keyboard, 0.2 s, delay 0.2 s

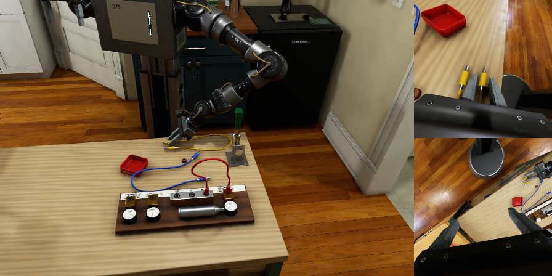R -494 385 1142, 0 100 0, 96 0 -27, 110. L -140 863 1059, -70 71 -11, -16 0 99, 25. Camera 879, 1 62 78, 100 -1 0

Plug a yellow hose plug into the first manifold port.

L> d1 x25
